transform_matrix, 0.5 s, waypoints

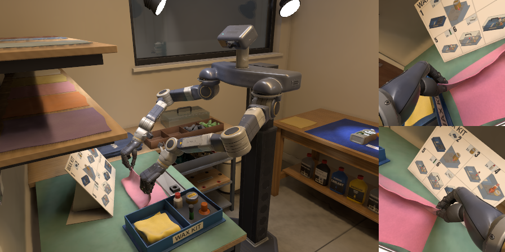R 580 -221 894, 7 14 -99, 100 1 7, 0, tips 17 42 125, 24 52 126, 7 48 126, -10 43 56, -22 42 51. L 588 21 891, 7 -9 -99, -99 7 -8, 0, tips 13 -38 126, 23 -50 125, 6 -50 125, -10 -43 55, -22 -42 50. Base. Camera 955 988 1576, -49 -80 -35, -85 53 -3
right matrix: -0.016 0.997 0.071 0.580 0.990 0.006 0.142 -0.221 0.141 0.073 -0.987 0.894; gripper: 0.000; thumb: 0.017 0.042 0.125; index: 0.024 0.052 0.126; middle: 0.007 0.048 0.126; ring: -0.010 0.043 0.056; little: -0.022 0.042 0.051
left matrix: -0.074 -0.994 0.074 0.588 -0.994 0.067 -0.090 0.021 0.084 -0.081 -0.993 0.891; gripper: 0.000; thumb: 0.013 -0.038 0.126; index: 0.023 -0.050 0.125; middle: 0.006 -0.050 0.125; ring: -0.010 -0.043 0.055; little: -0.022 -0.042 0.050
base: 0.000 0.000 0.000

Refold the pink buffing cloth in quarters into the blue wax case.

right matrix: -0.026 0.990 0.138 0.548 0.990 0.007 0.138 -0.220 0.136 0.140 -0.981 0.864; thumb: 0.016 0.057 0.119; index: 0.022 0.043 0.123; middle: 0.005 0.040 0.121
left matrix: -0.080 -0.987 0.141 0.556 -0.994 0.068 -0.091 0.023 0.080 -0.147 -0.986 0.862; thumb: 0.016 -0.059 0.119; index: 0.021 -0.041 0.122; middle: 0.006 -0.043 0.122; ring: -0.010 -0.043 0.056; little: -0.021 -0.041 0.051
